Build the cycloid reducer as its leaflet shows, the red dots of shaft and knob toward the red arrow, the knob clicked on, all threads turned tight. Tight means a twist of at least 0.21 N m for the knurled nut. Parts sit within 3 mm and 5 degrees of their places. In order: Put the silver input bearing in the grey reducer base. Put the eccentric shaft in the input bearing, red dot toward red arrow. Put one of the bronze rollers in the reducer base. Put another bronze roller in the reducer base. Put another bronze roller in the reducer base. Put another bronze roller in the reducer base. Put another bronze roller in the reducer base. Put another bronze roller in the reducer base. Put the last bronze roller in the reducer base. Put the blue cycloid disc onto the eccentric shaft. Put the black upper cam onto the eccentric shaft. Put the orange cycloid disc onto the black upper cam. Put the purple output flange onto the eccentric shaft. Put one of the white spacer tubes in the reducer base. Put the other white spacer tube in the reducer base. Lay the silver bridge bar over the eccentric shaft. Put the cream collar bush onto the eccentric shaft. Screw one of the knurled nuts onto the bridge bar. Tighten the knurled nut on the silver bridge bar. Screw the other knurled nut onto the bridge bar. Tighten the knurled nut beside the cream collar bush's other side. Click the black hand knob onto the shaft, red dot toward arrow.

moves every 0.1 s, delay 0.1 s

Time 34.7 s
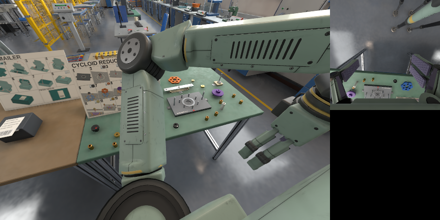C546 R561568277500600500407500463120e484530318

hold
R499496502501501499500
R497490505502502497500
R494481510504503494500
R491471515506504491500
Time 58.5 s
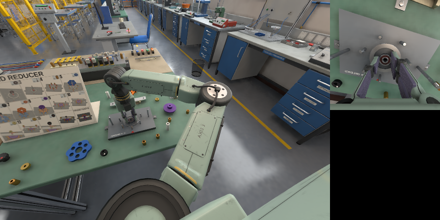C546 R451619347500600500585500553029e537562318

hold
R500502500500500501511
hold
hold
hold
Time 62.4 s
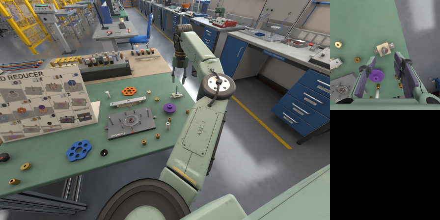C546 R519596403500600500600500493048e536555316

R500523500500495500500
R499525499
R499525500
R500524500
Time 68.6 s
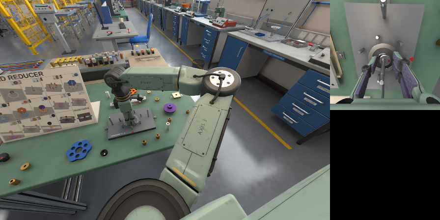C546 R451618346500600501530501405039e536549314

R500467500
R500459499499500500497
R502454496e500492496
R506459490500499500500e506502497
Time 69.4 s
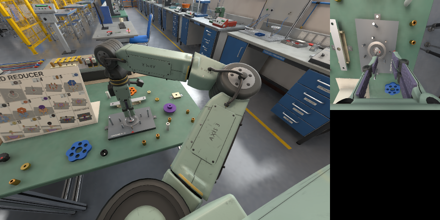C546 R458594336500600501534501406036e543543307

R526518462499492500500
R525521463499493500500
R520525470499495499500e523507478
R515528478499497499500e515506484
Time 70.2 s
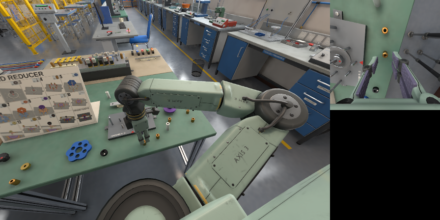C546 R473611313500600500546500411036e561551292

hold
hold
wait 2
R499500501
hold
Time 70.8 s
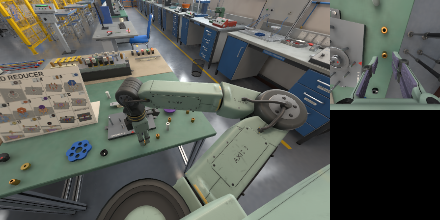C546 R473612313500600500546500411036e561551292

hold
hold
R500506501
R500513501
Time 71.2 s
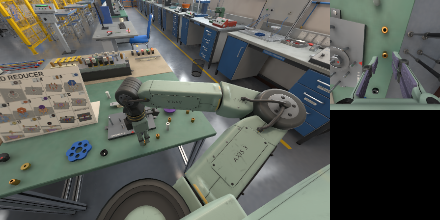C546 R473612314500600500546500411036e560551293

R500517501
R501518500500500500472
R500515500
R500511500
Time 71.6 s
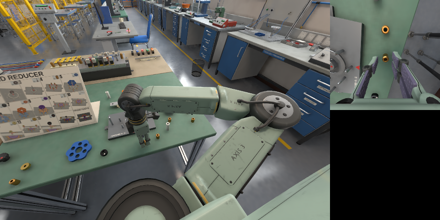C546 R473619314500600500546500411034e561554294

R500506500
hold
hold
R499491501
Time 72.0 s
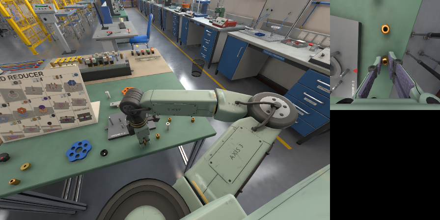C546 R473622314500600500546500411016e561555294

R497481504
R490474511
R482471519
R475475526
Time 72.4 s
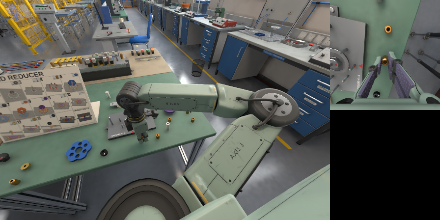C546 R471614316500600500546500411015e558552295

R471481531
R473491529e472498525
R477499525e478504521
R486507516e487503512
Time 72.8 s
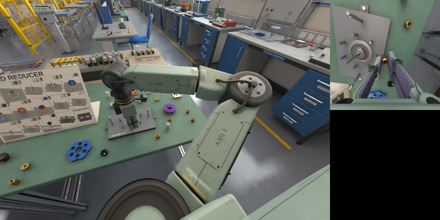C546 R459606329501600499546499411015e546547306

R493511508
R498508502
hold
hold
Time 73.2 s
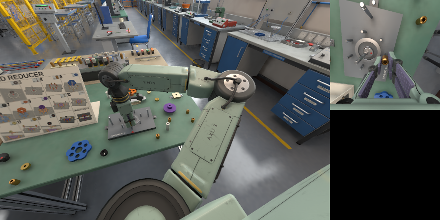C546 R455609333500600500546500411015e542549310

hold
R500502500
R500505499
R500506499
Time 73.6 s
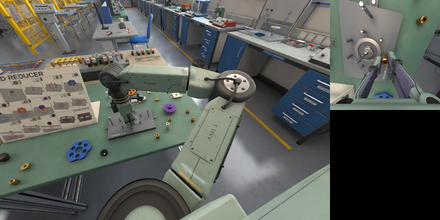C546 R455610333500600500546500411015e542549310

R500505500
hold
hold
hold
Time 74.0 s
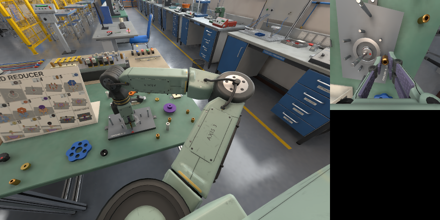C546 R455612333500600500546500411015e542550310

R500507500
R500513500
R500514500
R500511500500500501511
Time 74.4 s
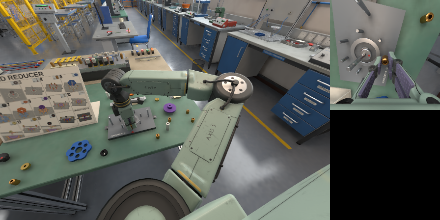C546 R455616333500600500546500411015e542551311

R500506500
hold
hold
hold
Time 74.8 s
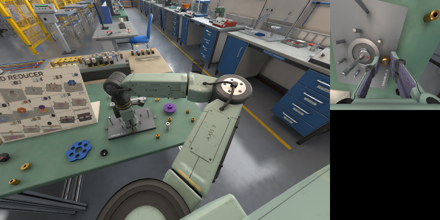C546 R455618333500600500546500411027e543552311

hold
R500491500
R502480500500500500509
R511472497
R521471494
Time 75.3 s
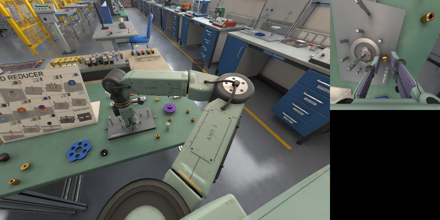C546 R455613333500600500546500411027e543550310

R533480490e527498475
R542492487e534506469
R547500486e535509464
R546504486e533511462
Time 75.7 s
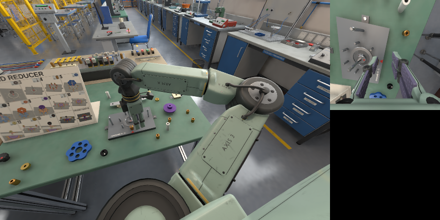C546 R469605329499600501546501411036e555549299

R539509487
R531513490
R520515494
R508514498
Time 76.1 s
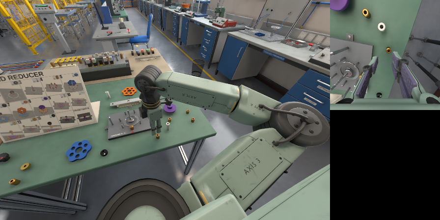C546 R486608323499600500546501411036e568554283

R502509499
hold
hold
hold
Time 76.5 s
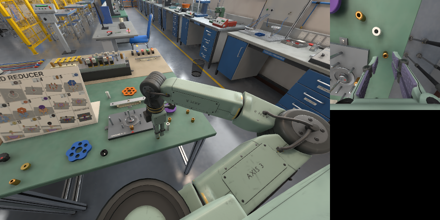C546 R489612322499600500546500411036e569556281

R501507500
R501513500
R500517499
R500517499500500500473
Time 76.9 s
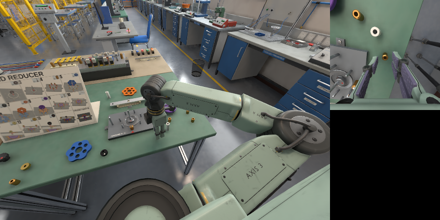C546 R489616322500600500546500411036e569557281

R500515500
R500511500
R500506500
hold
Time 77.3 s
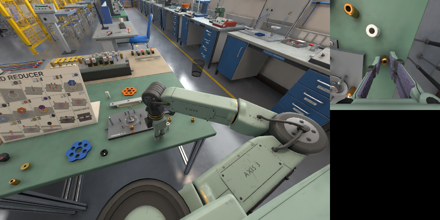C546 R489622322500600500546500411017e570560282

hold
R498490502
R494479505
R484473512e486487519
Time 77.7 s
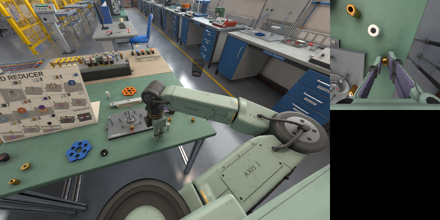C546 R488619323500600500546500411016e569559282

R475472520e477486530
R466475527e470484537
R462481529e466486538
R464490528e467491534
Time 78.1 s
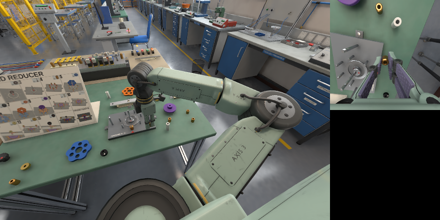C546 R476607332500600499546499411016e561553293

R469499524e472497527
R480507516e481502518
R491512507
R498509503
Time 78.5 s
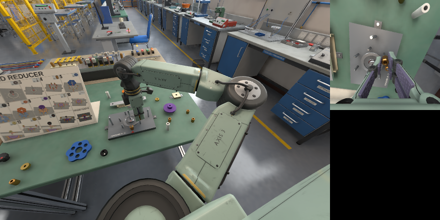C546 R465608341500600499546499411016e548551306

hold
hold
hold
R500503500
R500505500
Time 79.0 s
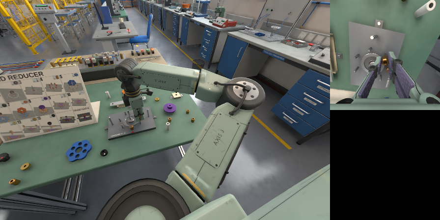C546 R465609342500600500546500411016e548552307

R500506500
R500505500
R500503500
hold
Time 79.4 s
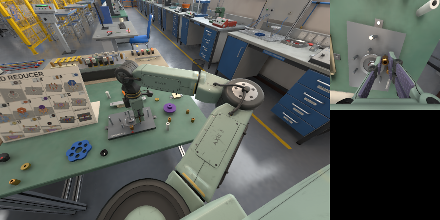C546 R465612342500600500546500411016e548553307

hold
hold
R500506500
R500512500
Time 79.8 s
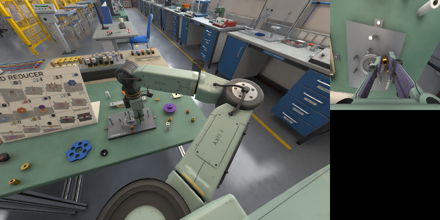C546 R465612342500600500546500411016e548553307

R500514500
R500512500500500500511
R500506500
R500502500
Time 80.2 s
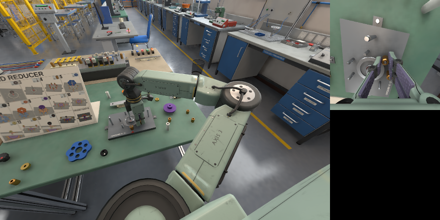C546 R465618342500600500546500411019e548555307

hold
hold
hold
R500489500
R501477500500499500509
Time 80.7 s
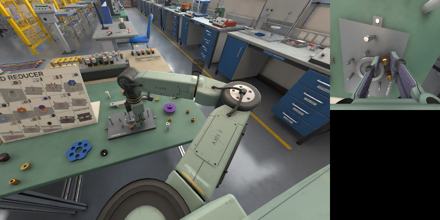C546 R465617341500600500546500411027e548556307

R503465500
R507459502500498499500
R522466505500497499500e511492487
R538479507500495500500
